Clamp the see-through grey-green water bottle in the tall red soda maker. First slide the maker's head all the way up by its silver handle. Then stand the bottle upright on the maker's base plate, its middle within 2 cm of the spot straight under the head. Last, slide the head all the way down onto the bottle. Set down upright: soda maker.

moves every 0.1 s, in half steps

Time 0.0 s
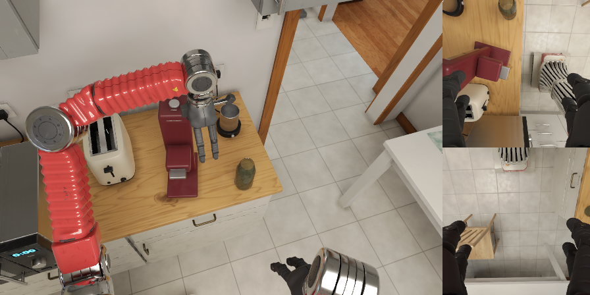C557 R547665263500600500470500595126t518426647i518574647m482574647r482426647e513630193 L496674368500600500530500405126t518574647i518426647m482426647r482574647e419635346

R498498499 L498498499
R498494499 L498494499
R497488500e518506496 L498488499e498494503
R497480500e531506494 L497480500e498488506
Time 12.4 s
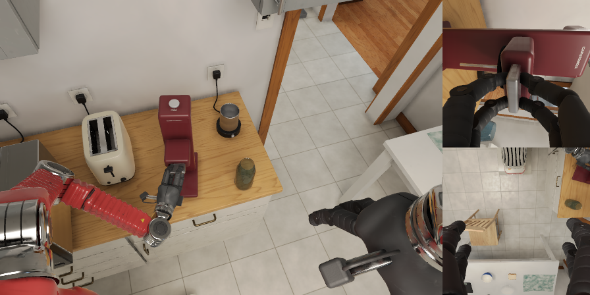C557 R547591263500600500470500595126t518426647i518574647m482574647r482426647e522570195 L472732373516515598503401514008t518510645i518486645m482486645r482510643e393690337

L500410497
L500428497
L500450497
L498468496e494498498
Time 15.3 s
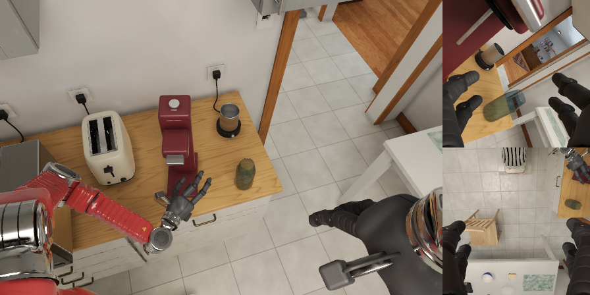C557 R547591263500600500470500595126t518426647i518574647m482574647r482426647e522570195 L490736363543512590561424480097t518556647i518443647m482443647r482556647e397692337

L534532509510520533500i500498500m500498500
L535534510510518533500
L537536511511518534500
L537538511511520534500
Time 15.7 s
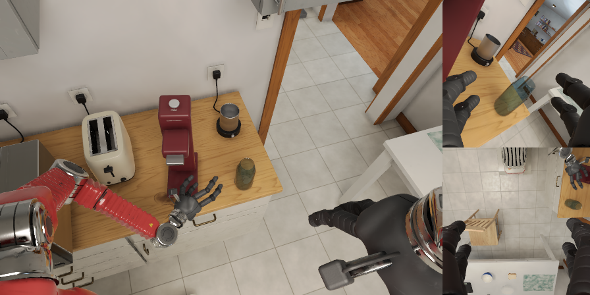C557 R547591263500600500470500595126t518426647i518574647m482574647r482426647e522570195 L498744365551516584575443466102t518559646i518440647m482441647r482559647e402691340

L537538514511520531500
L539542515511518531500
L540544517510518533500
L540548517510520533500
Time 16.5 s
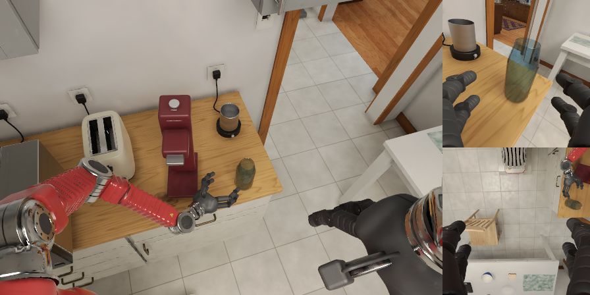C557 R547591263500600500470500595126t518426647i518574647m482574647r482426647e522570195 L516765373562531572578489438102t518559646i518440647m482441647r482559647e419693341

L529536515507514523500
L517520508504508514500
hold
hold
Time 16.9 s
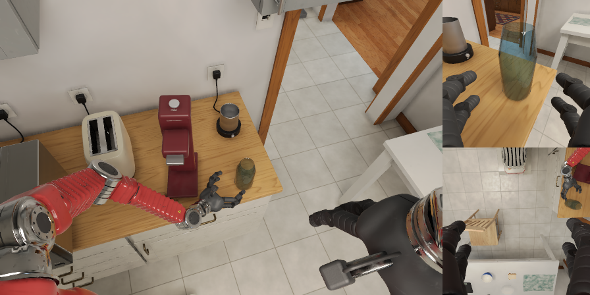C557 R547591263500600500470500595126t518426647i518574647m482574647r482426647e522570195 L521771375563535569574500433102t518559646i518440647m482441647r482559647e424694340

hold
L500498500
hold
hold
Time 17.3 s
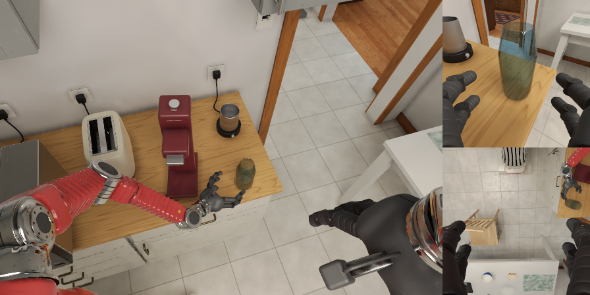C557 R547591263500600500470500595126t518426647i518574647m482574647r482426647e522570195 L521771375563535569574500433102t518559646i518440647m482441647r482559647e424693340

L513504513
L528512529t500496500i500502500m500502500r500498500
L542520543t500495500i500505500m500505500r500495500
L547524550i500505500m500505500
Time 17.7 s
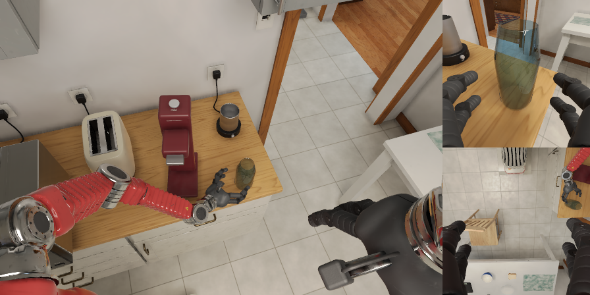C557 R547591263500600500470500595126t518426647i518574647m482574647r482426647e522570195 L527775382563535569574500433096t518555646i518443647m482443647r482556646e431695338

L546522549499500502500t500495501i500508501m500508501r500492501
L543520546t500502500i500501500m500501500r500499500
L534516537t500499500i500503500m500503500r500497500
L523512526t500499500i500504500m500504500r500496500
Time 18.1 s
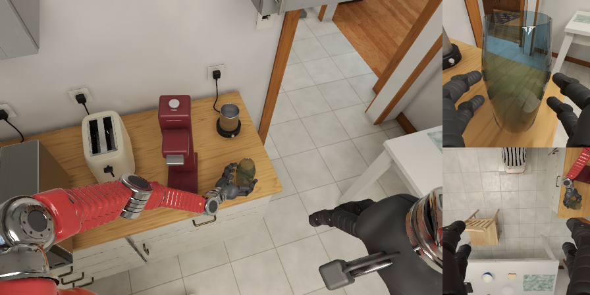C557 R547591263500600500470500595126t518426647i518574647m482574647r482426647e522570195 L536779391563536569574500433090t518554647i518448647m482448647r482552647e447696331

L509506515t500496500m500504500
L502500504t500496500i500505500m500504500r500495500
Lt500496500i500504500m500504500r500496500
Lt500497500i500504500m500504500r500496500
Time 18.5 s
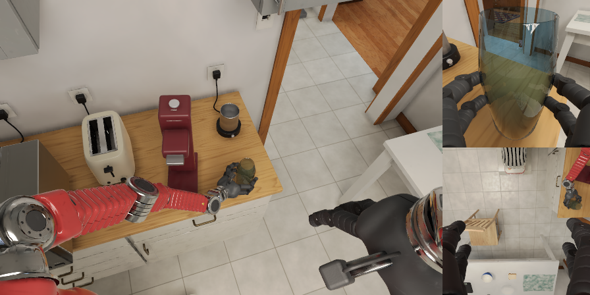C557 R547591263500600500470500595126t518426647i518574647m482574647r482426647e522570195 L537780392563536569574500433080t518549647i518453647m482453647r482546647e452696329

Lt500497500i500505500m500505500r500495500
Lt500497500m500505500r500500499
Lt500496500i500499500m500505500r500501500
Li500499500m500499500
Lt500497500i500507500m500506500r500492500
Lt500486499i500523497m500522497r500476498
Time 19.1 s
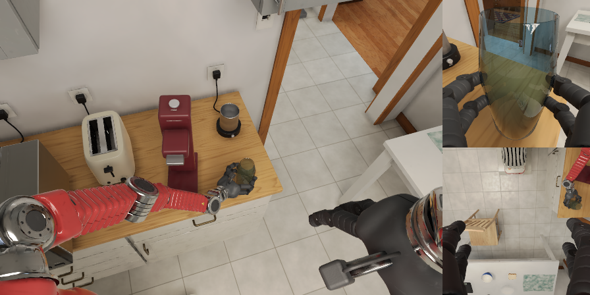C557 R547591263500600500470500595126t518426647i518574647m482574647r482426647e522570195 L537780392563536569574500433074t518545647i518455647m482456647r482545647e451696329

Lt500476496i500537492m500537491r500464492
L498496499t500473495i500539490m500540489r500460490
L489484494500498500500
L477468490500496500500
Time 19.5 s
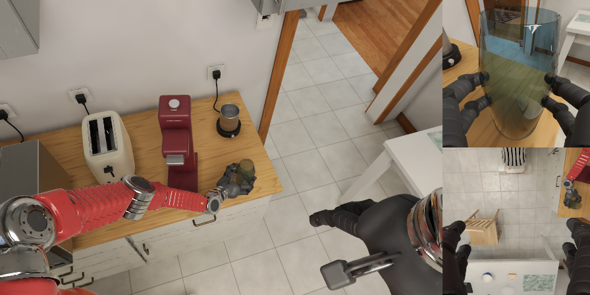C557 R547591263500600500470500595126t518426647i518574647m482574647r482426647e522570195 L536778391562536570575500434071t518544647i518457646m482458646r482544646e449696330

L456460481500490500500
L441462471501484498500
L424472461501476498500
L415486456500470500500
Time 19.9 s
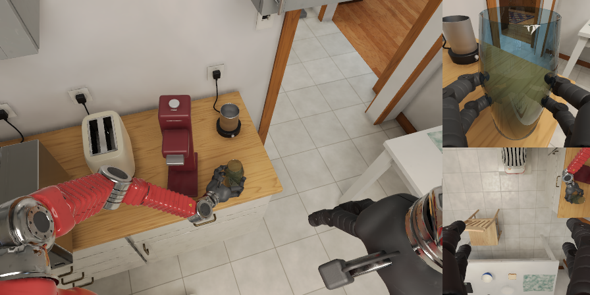C557 R547591263500600500470500595126t518426647i518574647m482574647r482426647e522570195 L522772385552536578583500445071t518544647i518457646m482458646r482544646e432695337

L410496452500468500500
L409500451500468500500
L406500449500466500500
L406500451501466498500
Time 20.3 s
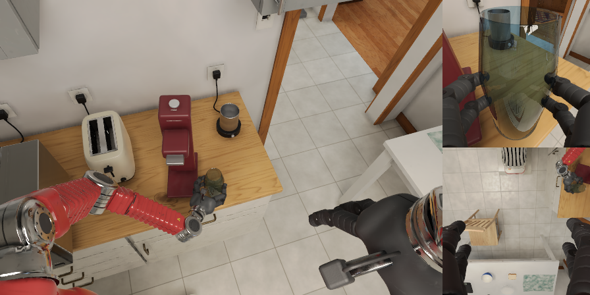C557 R547591263500600500470500595126t518426647i518574647m482574647r482426647e522570195 L502772375532537587594500466071t518544647i518457646m482458646r482544646e421698335

L409500454501466498500
L418500458500470500500
L438500466500476500500
L456500475502482501500
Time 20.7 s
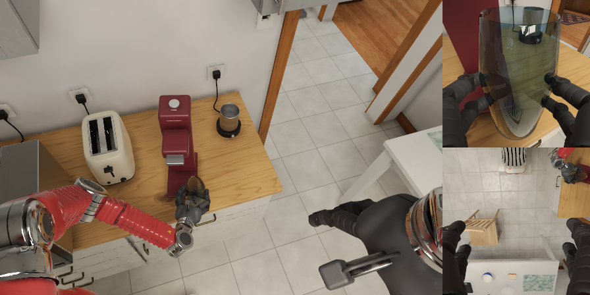C557 R547591263500600500470500595126t518426647i518574647m482574647r482426647e522570195 L486773367514538592599500484071t518544647i518457646m482458646r482544646e414701330

L474498487503490500500
hold
hold
hold
hold
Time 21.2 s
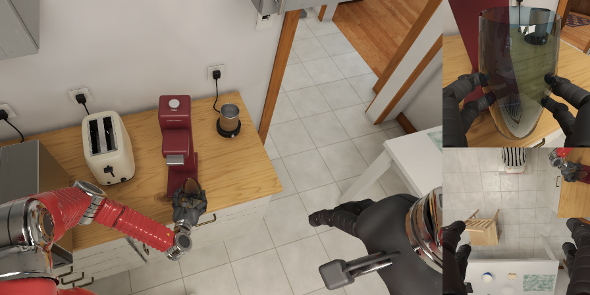C557 R547591263500600500470500595126t518426647i518574647m482574647r482426647e522570195 L484773366512537592599500487071t518544647i518457646m482458646r482544646e414702328

L483498509
L465498521
L447498538
L442498548
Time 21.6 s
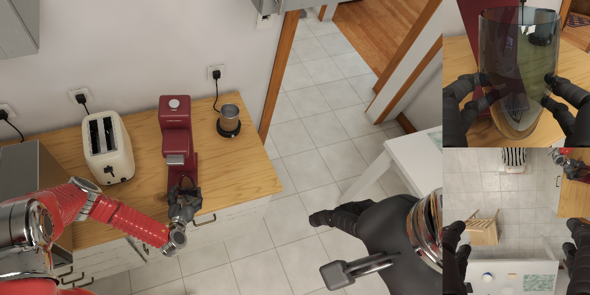C557 R547591263500600500470500595126t518426647i518574647m482574647r482426647e522570195 L478773370512537592599500487071t518544647i518457646m482458646r482544646e409699331

L453500560
L475500561
L491498559
L501498554t500481497i500529494m500530494r500470494
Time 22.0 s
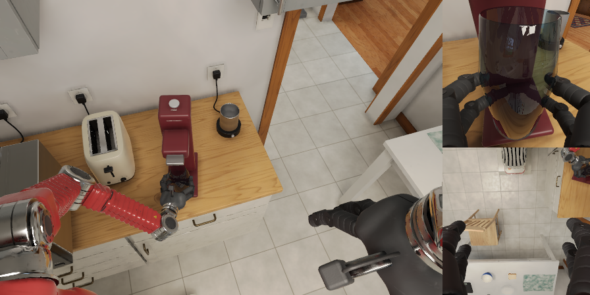C557 R547591263500600500470500595126t518426647i518574647m482574647r482426647e522570195 L471774383512536592599500487071t518544647i518457646m482458646r482544646e406695337

L502504532t500493499i500510499m500510499r500489499
L502508514t500501500i500500501m500500501r500500501
Li500499500m500499500r500501500
L500500500
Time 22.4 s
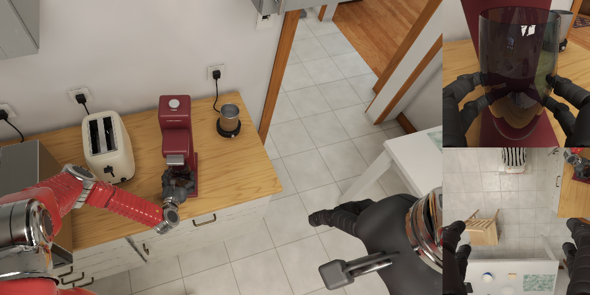C557 R547591263500600500470500595126t518426647i518574647m482574647r482426647e522570195 L472775388512536592599500487075t518546646i518455647m482456647r482546647e407694337

Lt500501500i500500499m500500499r500500499
Lt500502500i500498500m500498500r500502500
L498498499m500497500
Lt500504500i500495500m500494500r500505500
Lt500507500i500493500m500492500r500507500
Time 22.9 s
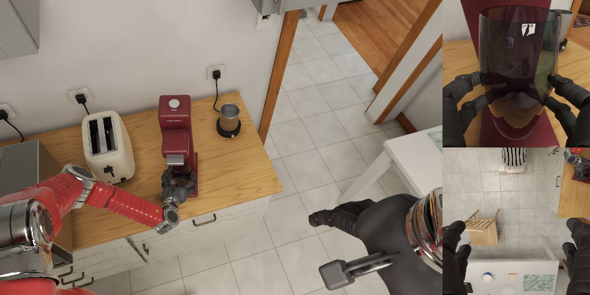C557 R547591263500600500470500595126t518426647i518574647m482574647r482426647e522570195 L472775387512537592599500487080t518548647i518452647m482452646r482549647e407695337

Lt500509500i500491500m500491500r500509500
Li500493500m500493500r500506500
Lt500503500
hold
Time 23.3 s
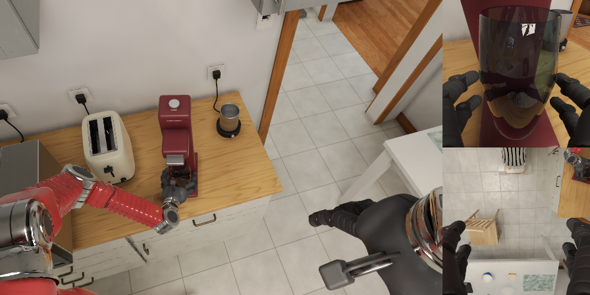C557 R547591263500600500470500595126t518426647i518574647m482574647r482426647e522570195 L472775387512537592599500487097t518557647i518443647m482443646r482557647e407695337

hold
L498498499
L496494482498498496500
L492490458499496489500t500496500i500501500m500501500r500499500
L490482436500494480500t500497500
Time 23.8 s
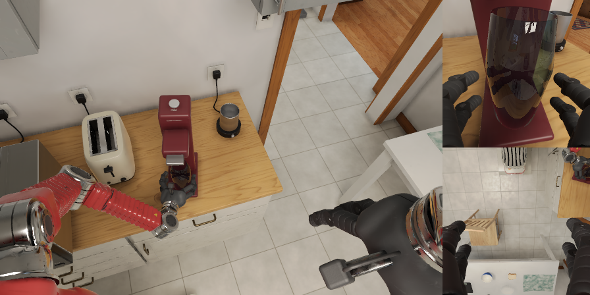C557 R547591263500600500470500595126t518426647i518574647m482574647r482426647e522570195 L471774382512537592599495489095t518555647i518444647m482443646r482557647e406695337

L491472421499494472500t500493501i500506501m500507501r500493501
L494462427499492466500t500501500i500501500m500501500r500499500
L496456441500490464500t500502500i500501500m500502500r500499500
L499452453500490462500t500496500i500510500m500510500r500491500
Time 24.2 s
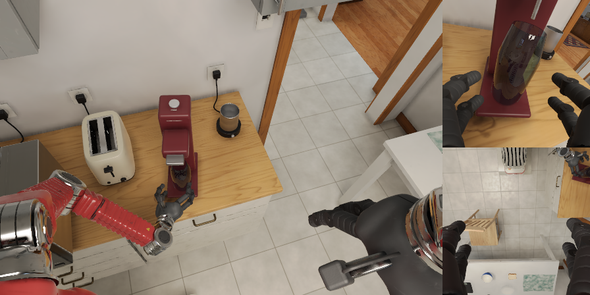C557 R547591263500600500470500595126t518426647i518574647m482574647r482426647e522570195 L470766367515534593595471495092t518554647i518446647m482447647r482554647e400696333

L501450463501490460500t500499500i500501500m500501500r500499500
L501450470501490460500r500501500
L499450476501490463500i500500499m500501500r500500499
L499450482500492464500t500497500i500506500m500506500r500495500
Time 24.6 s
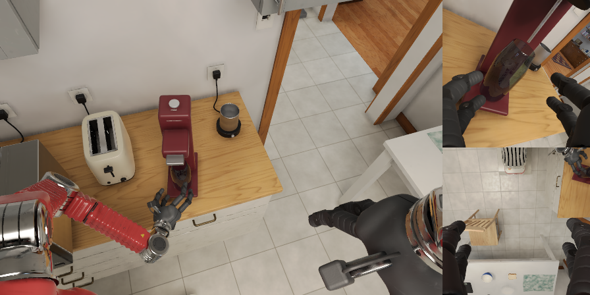C557 R547591263500600500470500595126t518426647i518574647m482574647r482426647e522570195 L470756361518530594583445502087t518552647i518450647m482450647r482551647e395695331

L500450487500490462500t500493500i500509500m500510500r500490500
L502448491500490462500t500490500i500511500m500511500r500489500
L499450492500490462500t500490500i500511500m500511500r500488500
L498448496501492463500t500492500i500512500m500512500r500488500
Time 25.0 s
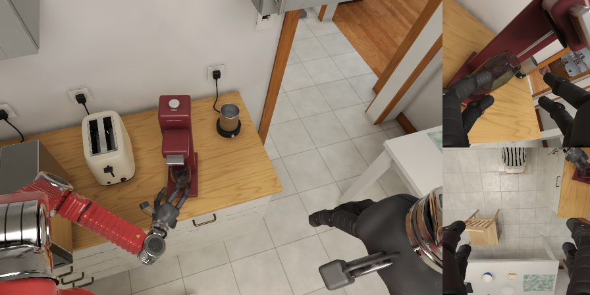C557 R547591263500600500470500595126t518426647i518574647m482574647r482426647e522570195 L470745359519525595564424508063t518541647i518462647m482463647r482538647e391694331

L498448499501490463500t500494500i500512500m500512500r500488500
L500448500500490462500t500494500i500510500m500505500r500490500
L500448500500490462500t500492500i500505500m500505500r500495500
L499448502501490463500t500490500i500504500m500504500r500496500
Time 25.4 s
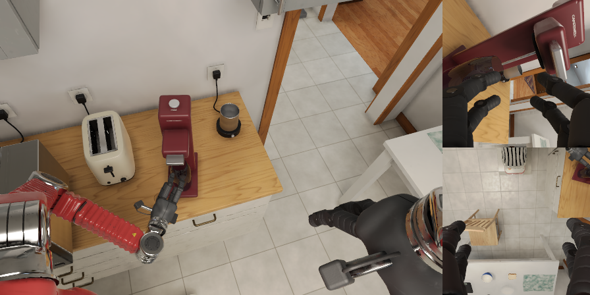C557 R547591263500600500470500595126t518426647i518574647m482574647r482426647e522570195 L470734360518520596540409511044t518533647i518472647m482471647r482528647e388693331

L500448500500492464500t500495499i500508498m500509498r500492498
L500446500500492462500t500499500i500501500m500501500r500499500
L500448500500490462500t500498500m500499500e486506482
L500454500500490467500t500497500m500498501e483514466
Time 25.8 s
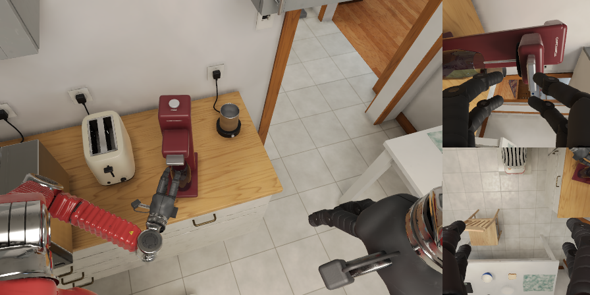C557 R547591263500600500470500595126t518426647i518574647m482574647r482426647e522570195 L471724360517516597513402514037t518528647i518475647m482474647r482525647e386693329

L500460500501492473500i500499500r500501500e485512470
L499474502501496483500
L499488502
hold
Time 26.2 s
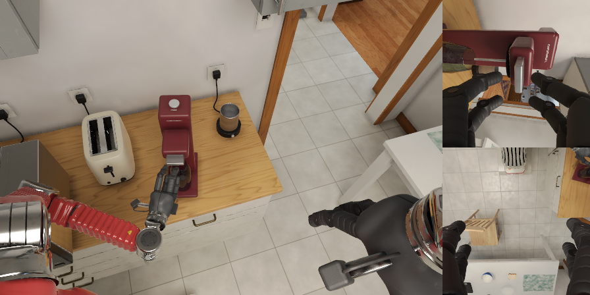C557 R547591263500600500470500595126t518426647i518574647m482574647r482426647e522570195 L470719360515514598502401514036t518526647i518474647m482474647r482526646e384694325

hold
L503498515t500499500i500501500m500502500r500499500
L506498535t500496500i500504500m500505500r500496500
L507498546t500495500i500505500m500506500r500495500
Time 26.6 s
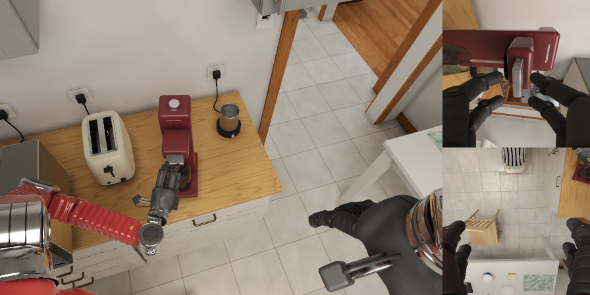C557 R547591263500600500470500595126t518426647i518574647m482574647r482426647e522570195 L471719365515514598503401514032t518524647i518476647m482477647r482524646e385693327

R499498502 L507500549t500495500i500505500
L506498541t500497499i500504499m500505498r500496499
L504498524t500492497i500512496m500513495r500488496
L501496511t500500501i500501500m500501500r500500501
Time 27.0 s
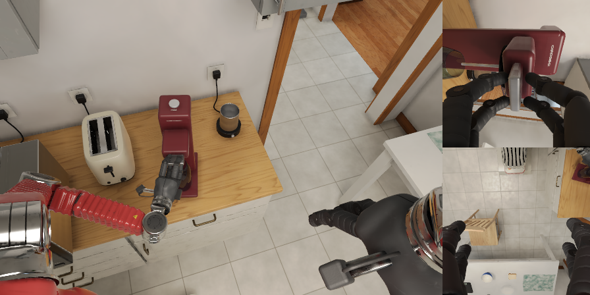C557 R547591263500600500470500595126t518426647i518574647m482574647r482426647e522570195 L473720372515514598503401514016t518517645i518485645m482486644r482516644e385691331

Lt500497500i500505499m500505499r500496499
Lt500503501i500495502m500495502r500504502
Lt500499500i500499501m500499501r500500501
Lt500497500i500502501m500497501r500498501
Lt500496501r500496501
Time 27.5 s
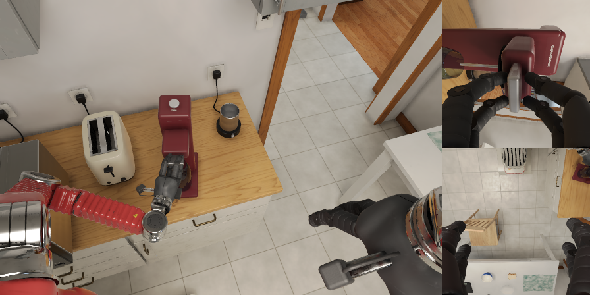C557 R547591263500600500470500595126t518426647i518574647m482574647r482426647e522570195 L473719372515514598503401514018t518517646i518483646m482483646r482517647e385691331

Lt500496500i500504500r500495500
Lt500496500i500502500r500495500
Lt500495500i500499500r500494500
Lt500498500r500499500
Lt500492497i500514495m500513496r500487494
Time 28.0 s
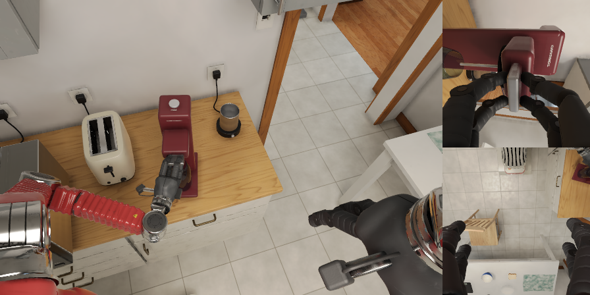C557 R547591263500600500470500595126t518426647i518574647m482574647r482426647e522570195 L473719372516514598503401514012t518512647i518484647m482482646r482512648e385691331

Lt500484491i500528486m500525488r500475485
Lt500477487i500536479m500533482r500466479
L498502499m500530483
L498522496t500479488i500534480m500529484r500468480
